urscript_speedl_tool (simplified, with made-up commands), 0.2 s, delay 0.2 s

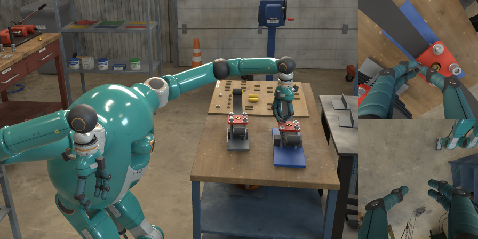R -251 653 949, 0 100 0, 42 0 91, 40, tips 0 -29 145, 12 28 146, -12 28 146. L 412 761 1660, 0 100 1, 56 1 -83, 6, tips 0 13 145, 12 -9 146, -12 -11 146. Base. Camera 886, -1 41 91, 100 4 0

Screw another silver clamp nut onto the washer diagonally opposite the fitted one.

right: speedl(in_tool([0.000, 0.000, 0.000, 0.00, 0.00, 0.00]), a=5)
right: rq_move(173)
right: set_thumb([0.000, 0.000, 0.000])
right: set_index([0.000, 0.000, 0.000])
right: set_middle([0.000, 0.000, 0.000])
left: speedl(in_tool([-0.004, -0.003, -0.004, 0.00, -0.04, 2.05]), a=5)
left: rq_move(255)
left: set_thumb([0.000, 0.000, 0.000])
left: set_index([0.000, 0.000, 0.000])
left: set_middle([0.000, 0.000, 0.000])
set_base([0.000, 0.000, 0.00])
